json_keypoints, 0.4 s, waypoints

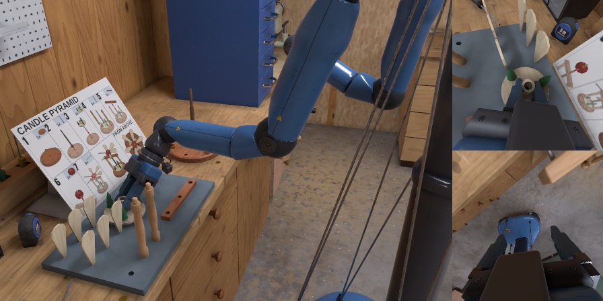R 426 -177 131, 0 0 -100, 0 -100 0, 94. L 514 467 62, 7 70 -71, 99 -10 0, 24. Base. Camera -293 913 692, 60 -63 -48, -73 -68 -3
{"right": {"points": [425.9, -176.8, 251.4, 425.8, -119.8, 131.4, 425.9, -233.8, 131.4]}, "left": {"points": [504.8, 383.0, 147.3, 535.6, 464.8, 62.1, 491.6, 469.3, 62.0]}, "base": [0.0, 0.0, 0.000]}

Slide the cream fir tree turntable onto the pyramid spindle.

{"right": {"points": [425.5, -177.2, 251.4, 425.5, -120.2, 131.4, 425.5, -234.2, 131.4]}, "left": {"points": [502.9, 356.9, 197.1, 536.2, 435.5, 112.1, 516.9, 441.0, 112.1]}, "base": [0.0, 0.1, 0.000]}
